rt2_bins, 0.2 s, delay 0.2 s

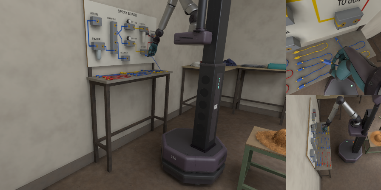R 512 57 937, -10 54 -83, 74 -52 -43, 0, tips 17 36 107, 19 52 108, 6 45 63, -10 43 56, -22 42 51. Base. Camera -670 1207 996, 71 -66 -25, -67 -74 2

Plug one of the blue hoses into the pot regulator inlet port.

0 126 149 160 136 137 102 255 128 128 128 128 128 128 128 128 128 128 128 128 128 128 128 128 128 128
